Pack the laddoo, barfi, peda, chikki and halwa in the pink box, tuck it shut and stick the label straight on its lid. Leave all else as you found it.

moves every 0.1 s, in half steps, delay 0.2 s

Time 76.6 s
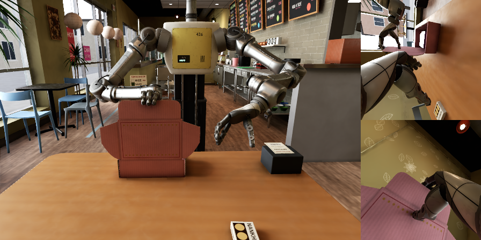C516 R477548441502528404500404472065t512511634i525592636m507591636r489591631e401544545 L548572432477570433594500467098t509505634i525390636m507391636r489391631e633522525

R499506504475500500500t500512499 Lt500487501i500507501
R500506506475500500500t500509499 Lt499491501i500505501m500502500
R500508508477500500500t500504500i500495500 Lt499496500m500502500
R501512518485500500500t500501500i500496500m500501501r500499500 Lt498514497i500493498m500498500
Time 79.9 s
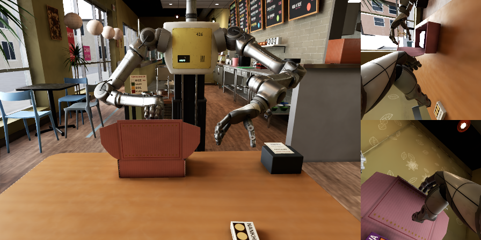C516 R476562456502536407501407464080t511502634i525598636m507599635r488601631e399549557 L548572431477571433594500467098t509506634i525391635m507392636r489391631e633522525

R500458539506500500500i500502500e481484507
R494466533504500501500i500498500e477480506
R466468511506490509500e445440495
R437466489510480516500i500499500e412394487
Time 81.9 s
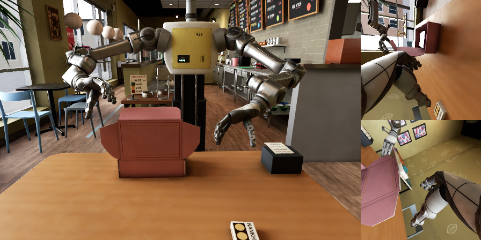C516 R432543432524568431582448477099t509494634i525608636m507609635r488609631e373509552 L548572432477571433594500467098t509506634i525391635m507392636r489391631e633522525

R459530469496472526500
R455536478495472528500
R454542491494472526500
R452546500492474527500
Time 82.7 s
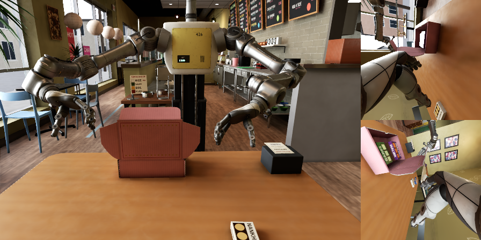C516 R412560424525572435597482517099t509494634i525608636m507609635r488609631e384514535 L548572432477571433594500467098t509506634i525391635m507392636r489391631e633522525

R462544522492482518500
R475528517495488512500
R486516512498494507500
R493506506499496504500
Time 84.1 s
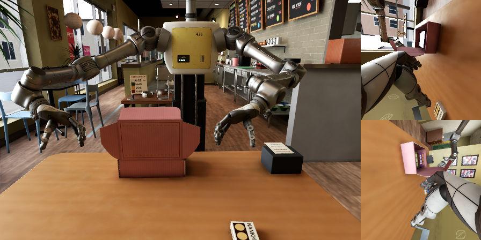C516 R401572429526571434593500536099t509494634i525608636m507609635r488609631e387515532 L548572432477571433594500467098t509506634i525391635m507392636r489391631e633522525

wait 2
R516496500 L488498501
R531496498 L471498501
R541498498 L461498500
R543498499 L458498498
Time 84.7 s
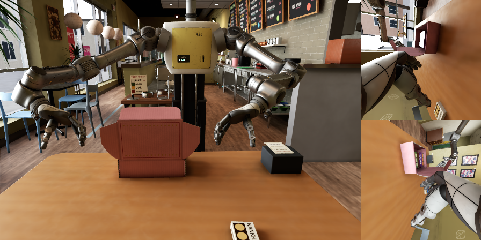C516 R403572429526571434593500536099t509494634i525608636m507609635r488609631e387515533 L546572431477570433594500467098t509506634i525391635m507392636r489391631e632523524

R542496502 L461496500
R534496504 L468496502
R525496510e497500503 L478498510
R519496518 L486498516
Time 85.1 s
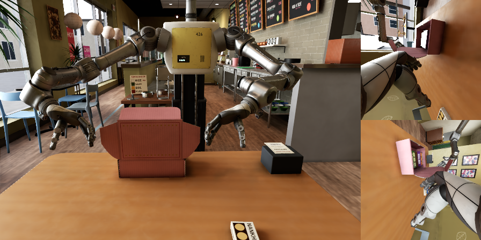C516 R411572428525571434593500536099t509494634i525608636m507609635r488609631e386517534 L537572431477571433595500467098t509506634i525391635m507392636r489391631e627525521

R513496519 L490498519
R511496520 L492496518
R513498517m499504499 L490498519m500496499
R515498517 L490498517m499493499
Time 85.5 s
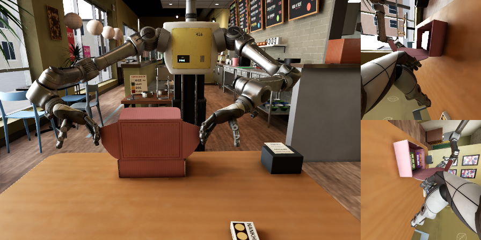C516 R414572431525571434593500536097t509494634i525608636m507605636r488609631e384517538 L534572433477571433594500467096t509506634i525391635m507396636r489391631e627526523

R517498516m498508499 L488498519m499491498
R519498518m498511498 L485498520500498500500m499489498
R522498523m498513498 L479498524m498487498
R526498528m498512498 L476498527m498488498
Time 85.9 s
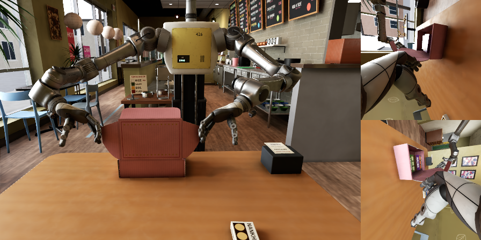C516 R415571434526571434593499537095t509494634i525608636m507601636r488609631e382517541 L533572437476570433594500467095t509506634i525391635m507398636r489391631e628527524

R530498529m499508498 L473498530
R535496530 L469498531
R536496534m499503499 L465496534m499498499
R539494538m499501500 L461494535m499500500
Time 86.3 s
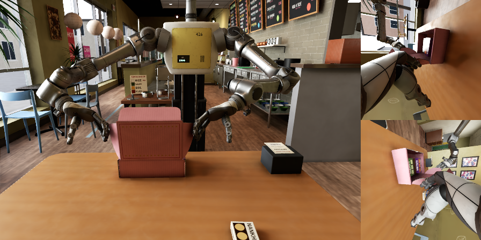C516 R420571440526571434593500536101t509494634i525608636m506613634r488609631e379518547 L528572442477571433594500467101t509506634i525391635m506387635r489391631e626531526

R540496535m500499501e488496519 L461496533m500501500
R538494529e492494510 L462496528
R536494518m500501500 L467496517m500499500
R533496508 L471496507
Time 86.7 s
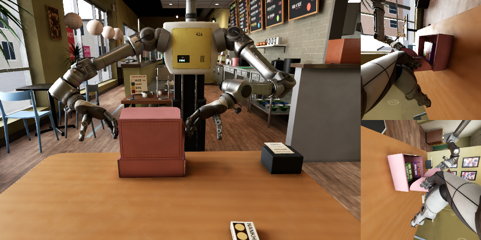C516 R428571446525571434593500536099t509494634i525608636m506610635r488609631e376517552 L520571448477571433595500468099t509506634i525391635m506390635r489391631e622536527

R530498503m500500499r500505499 L474498503
R525500500m500498500r500509498 L477498500m501502500r499493499
R516498500r499510498 L487498499r499491499
R508498500m501498501r499510498 Lr499490498
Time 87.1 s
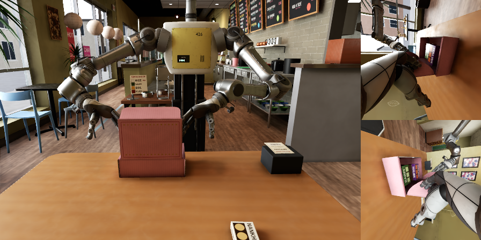C516 R434571448525571434593500536100t509494634i525608636m506611635r489603632e376517552 L514571450477571433595500468100t509506634i525391635m506389635r489397632e618538526

Rr499508499 L500498502
Lr499493498
Lr499495499
hold
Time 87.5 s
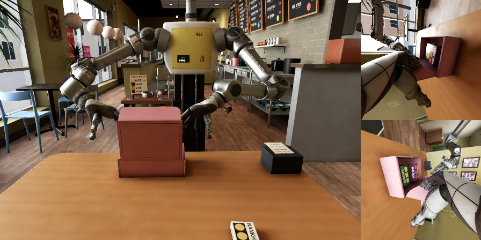C516 R435571448526571434593500536099t509494634i525608636m507609635r489611631e377518552 L513571449477571433595500468099t509506634i525391635m507391635r489390631e617538526

R500498502m500499500r499501500 L502498501t500498500i500501500m500502500r499500500
R492498502t501503500i500496500m500496500r500495500 L511498503t501495500i500505500m500506500r500506501
R480498503t501507500i500493500m500492500r500491500 L522498505t501492500i500508500m500509500r500510501
R468498502t502509500i500491500m500490500r500489500 L538500503t502491500i500510500m500510500r500512500
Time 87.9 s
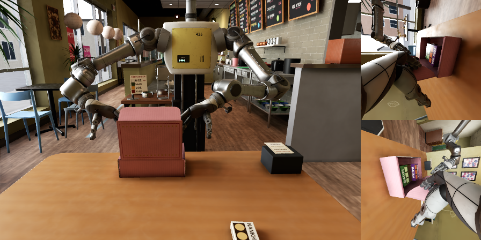C516 R435571448526571434593500536098t509494634i525608636m507608636r489611631e377518552 L513571449477570433595500468097t510505634i525392636m507392635r489390631e618538526

R458498498t502509500i500490500m500489500r500489500 L547500498t502490500i500510500m500510500r500511500
R450498490t502509500i500490500m500490500r500490500 L553500490t501495500i500504500m500505500r500505500
R448498482t500503500i500497500m500495500r500495500 L556498486t501495500i500504500m500505500r500505500
R453498479t500503500i500498500m500497500r500496500 L551498481t500499500i501500500m500501500r500504500
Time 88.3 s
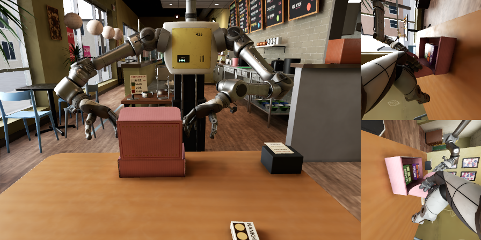C516 R427571447526571434593500536074t511505634i525596636m507595636r489597631e376517553 L521571449477570433595500468072t511493634i525405636m507405635r489404631e625535528

R463498478t500502500i500498500 L543498481502500501500t500494500i500503500m500502500
R481490484509508496500e506488474 L521492484510494506500t500498500i500502500m500502500
R499484490522516488500t500500499i500501500m500499500e505486472 L503486489520486513500t500498500i500501500m500501500
R510480489527520485500t500505500i500499500m500498500 L491484490527480516500t500493500i500504500m500503500
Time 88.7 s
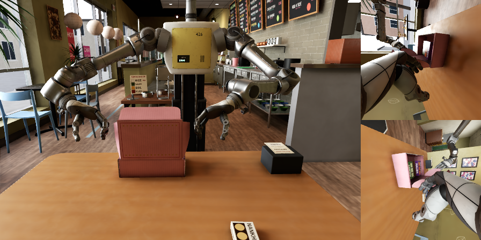C516 R418571443526571435593499536066t512509634i525592636m507591636r489592631e378516549 L531571445477571434595501468066t512489634i525407636m507407635r489408631e629530528

R512482491529520484500t500501500m500500499 L489484490529480517500t500501500i500502500m500501500
R512482491529520484500t500504500m500499500 L489482490527480518500t500502500i500501500
R512484491529520484500t500499500m500501500 L492482492527480518500
R514486490529520482500 L490484492527480518500
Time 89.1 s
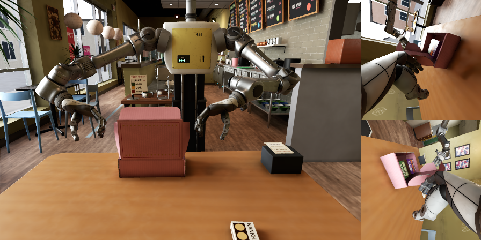C516 R419568441526580446596483521062t512512634i525591636m507590635r489591631e379514544 L529568443476580445597517483061t512487634i525410636m507410635r489409631e626531526

R512486491529520482500 L489484490527480518500
R512486491529520482500 L487484491528480520500
R513488493529520482500 L488484493528480520500
R515488492527520483500 L488486495527480518500
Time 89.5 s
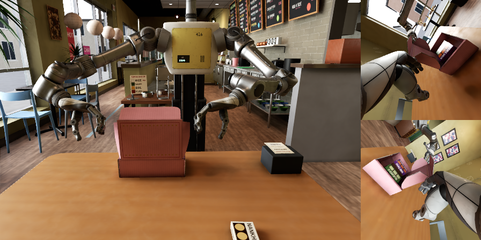C516 R421566439530587460595468501063t512511634i525590636m507591635r489591631e381513540 L526566441472587458595531502063t512489634i525410636m507409635r489409631e623532525

R515490494527520483500 L488486495525480518500
R515488494529520482500e510492481 L486486495525480518500
R515488496529520482500 L488488495527480518500
R516488498527520483500 L487488497528480520500
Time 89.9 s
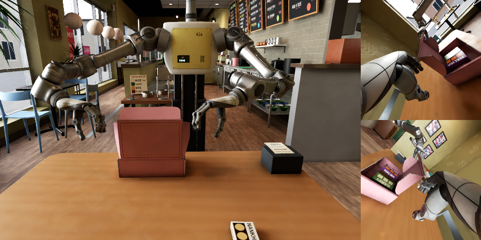C516 R424564437536589474589458480063t512511634i525590636m507591635r489591631e382513537 L523563440465589472588541523063t512489634i525410636m507409635r489409631e619535524

R519490501527520483500 L485490500526480520500
R519488503527520483500 L486490502526480520500
R519488503527520483500 L485490504525480518500
R520488505529520482500 L485490504525480518500
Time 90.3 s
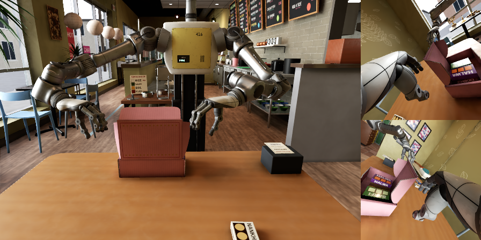C516 R428562437545588486579454459063t512511634i525590636m507591635r489591631e382512537 L519561439456588484577546544063t512489634i525410636m507409635r489409631e615539525

R520490507529520482500 L483492504526480520500
R521490509526520481500 L483492506526480520500
R523488509524518481500 L484492508523480519500
R518488508519514487500 L485494508518486514500
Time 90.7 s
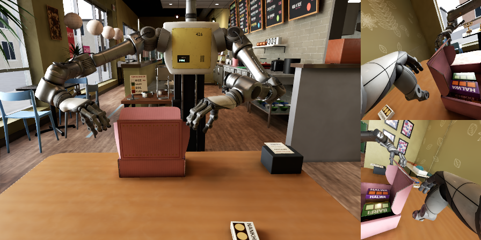C516 R432560438555584497565455439063t512511634i525590636m507591635r489591631e381511538 L515559440445584494563546563063t512489634i525410636m507409635r489409631e611544528

R516490506514510490500 L489496507513490509500
R514494507507506496500e498492499 L495498505508494506500
R512494507 L499498504
L500496502500498502500
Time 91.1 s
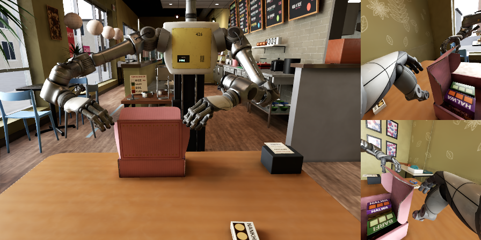C516 R436559439562578502555458427063t512511634i525590636m507591635r489591631e380510539 L512558441438579499552542574063t512489634i525410636m507409635r489409631e607548530

hold
hold
R523500502 L486500502
R544502503 L469504502500502500500
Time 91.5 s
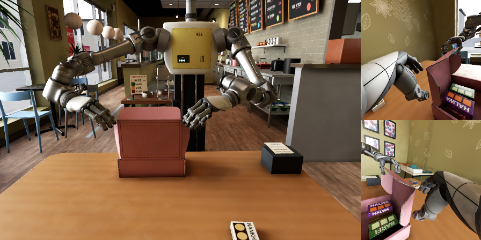C516 R437558440562579502554459427063t512511634i525590636m507591635r489591631e379509540 L511558441438578498551542575063t512489634i525410636m507409635r489409631e606548531

R555504506 L457504503
R556506508500502498500 L454506506
R550508516 L458506515
R539508523e499500502 L466508521
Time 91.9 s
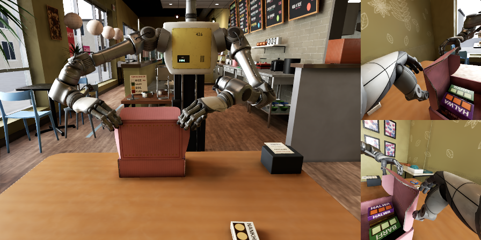C516 R445559440562578502554459427063t512511634i525590636m507591635r489591631e380511539 L505559441438578499551542575063t512489634i525410636m507409635r489409631e600549529

R522506531 L479510532t500499500
R512508538 L491510539
R505512542 L498512542t500498500
R505514542t500502500 L498514542
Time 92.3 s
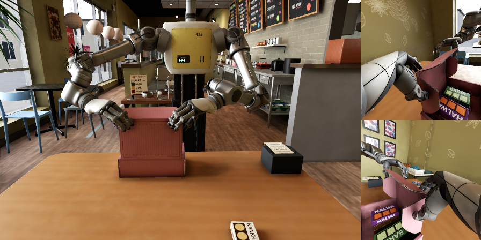C516 R451561445562578501554458426064t512510634i525590636m507591635r489591631e378510542 L498561446438578499551542575064t512490634i525410636m507409635r489409631e597553533

R504516540 L500518539
R501518537 L499520537
R501520535i500500499 L499522535
R505522534 L498522533
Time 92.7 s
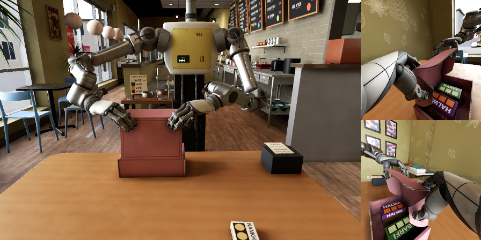C516 R452565453563578501553458427064t512511634i525591636m507591635r489591631e375511548 L498565454438578499551542575064t512489634i525409636m507409635r489409631e598558540

R504526532 L500526531
R504526530i500498500 L500526531i500502500e495516528
R503526528 L501526529e495514528
R501528527 L501528527i500503500
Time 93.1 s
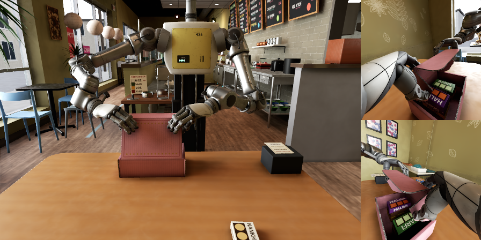C516 R452570459563578501553458426064t512511634i525592635m507591635r489591631e375514552 L498570460438578499551542575064t512489634i525408636m507409635r489409631e598561546

R500528523 L502530522
R501528520500500502500e502512508 L503530520
R502524516t500502500i500497501e502508501 L504526515t500499501
R501520512 L506520515i499504500
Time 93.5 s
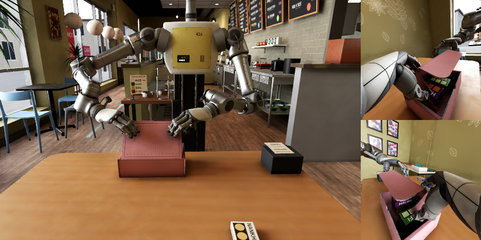C516 R452576464563578501553458427064t512511634i525592635m507591635r489591631e375517556 L498576465437578499551542575064t512489634i525408635m507409635r489409631e598564551

R500510508 L519502516
Ri500497500 L530482519t500499500i499502500r500501500
R503498503 L525458535t500495499i500503500m500502500r500505500
L510442549t500494499i500503500r499500500
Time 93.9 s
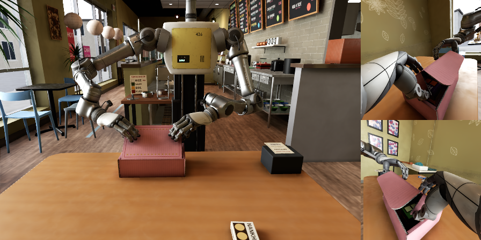C516 R451580466562578501553458427064t512511634i525591636m507591635r489591631e375518557 L500578468438578499551542575063t512489635i525410635m507409635r489409631e601564555

L489438552t500502499i500499500m500500501r500498500
Rm500499500 L469442549t499504500m500499500
L441462536m500499500r500499500
Ri499497499 L418482519e436508483
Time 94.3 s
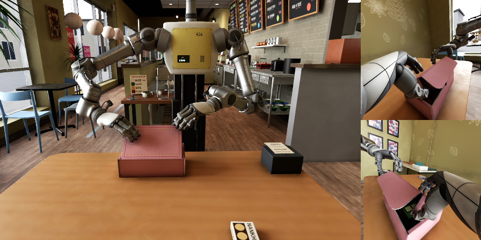C516 R451579466562578501553458426064t512511634i525591636m507591635r489591631e375518557 L500568477438578499551542575059t513486634i524411635m507410635r489409631e599567559

L406494512e449496461
Rt500501499 L407496509e466486447
L428498508e474484455
R502498501 L450498505e472490472
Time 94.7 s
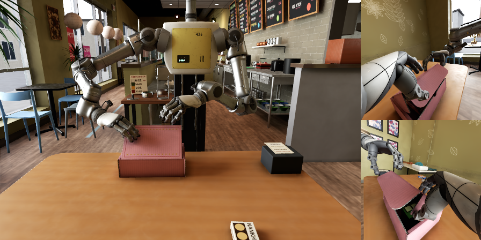C516 R451580466562578501554458426064t512511634i525591635m507591635r489591631e375518556 L483564481438578499551542575063t512489634i524410635m507409635r488409631e589566553

Rm499498500 L469500502
Ri500497501 L482502501
Rt500502501
hold
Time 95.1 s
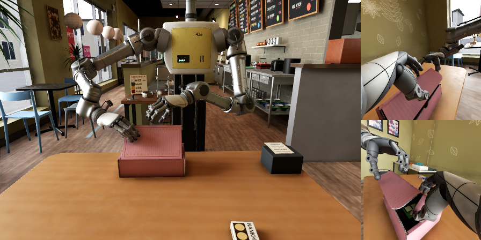C516 R451579466562578501554458427064t512511633i525591635m506591635r489591631e375517556 L473564482438578499551542575063t512489634i524410635m507409635r488409631e584565550

Rm500499500
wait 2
L500498502
Rt500499500i499500500m501502500r500502500 L500500500
L500508498
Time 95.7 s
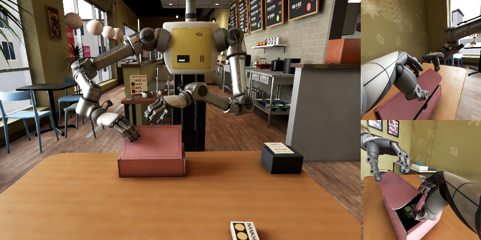C516 R451579466562578501554458427063t512511634i525590636m506590635r489591631e375517556 L472565481438578499551542575063t512489634i524410635m507409635r488409631e584566550

R496498501i499501500 L497512497
R487492499m500501500 L497516495
R476484488 L499514494
R467476469i500499500 L501508498
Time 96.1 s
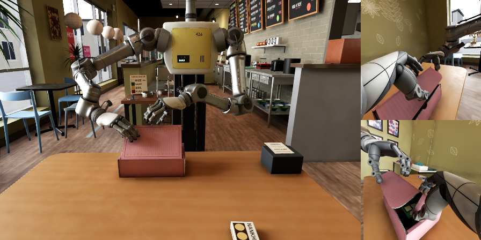C516 R450579466562578501554459426067t512510634i524593636m507592635r489593631e375517557 L471567480438578499551542575063t512489634i524410635m507409635r488409631e583566550

R471472441t500499500i501500500 L502504500
R484472413i501501500e531504434 L501504498
R508478403e543508417 L501504498
R534488407e553512416 L501504498
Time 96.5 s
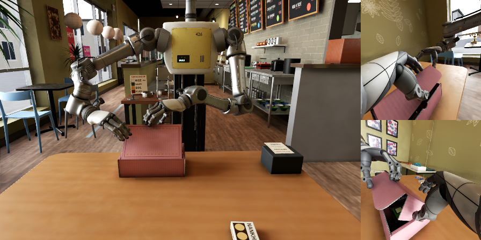C516 R444574454562578501554458427067t512509634i525592636m507593635r489593631e378517550 L471568480437578499551542575064t512489634i524410635m507409635r488409631e583566550

R555500418e558516421
R568506427e563516424 L502502501m499502500
R580516440e564520434 L502502500
R587526461e559522450 L502504500
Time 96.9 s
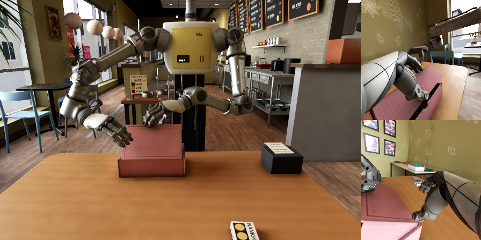C516 R454574436563578502554459427068t512509634i525593636m507593635r489593631e389520533 L471569479437578499551542575065t512490634i524410635m507408635r488409631e583566550

R592534479e555526463 L504504499m499503501
R590538489e552528470 L502504500t500498500
R582540498e548528479 L501504498m500504500
R564544508e541530490 L503506495t501497500
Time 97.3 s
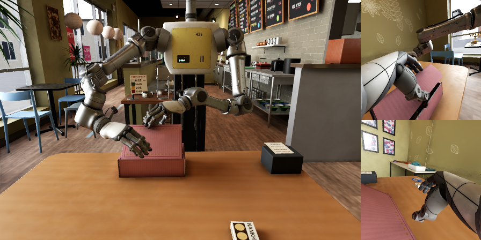C516 R472581430562578502554459427068t512509634i525593636m507593635r489593631e400525524 L471570479437578499551542575065t512490634i524410635m506407636r488409631e583566550

R542538512e528526497 L502512491m500505500
R522526513 L502518485t501495500
R508510508 L502520483
L503526481t501493500i500499500
